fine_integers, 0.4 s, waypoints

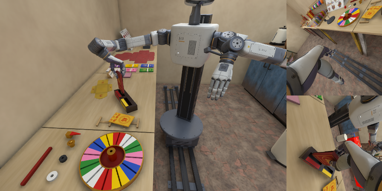R 529 -288 162, 19 29 -94, -91 41 -5, 10, tips 16 33 124, 21 58 125, 5 58 125, -12 56 122, -28 56 110. L 430 259 171, 0 -1 -100, -100 0 0, 96, tips 15 12 123, 21 -104 125, 4 -106 125, -12 -107 121, -28 -103 103. Base. Camera 1092 317 525, -68 -50 -54, -58 82 -4
52854,-28810,16242,-15342,23531,2091,1049,1582,3262,12415,2135,5848,12540,473,5775,12467,-1199,5639,12152,-2791,5550,10952,42976,25874,17115,22174,-22196,83,9600,1494,1241,12294,2144,-10445,12467,384,-10604,12542,-1242,-10714,12144,-2803,-10302,10300,0,0,0

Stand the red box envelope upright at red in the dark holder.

52785,-29361,14991,-15115,23071,2038,0,1574,4862,11900,2019,4997,12271,484,5379,12283,-1171,5404,12053,-2776,5622,10948,42974,25886,17102,22171,-22196,77,9600,1497,1240,12310,2146,-10617,12443,388,-10622,12539,-1237,-10711,12148,-2766,-10553,10183,6,-1,0
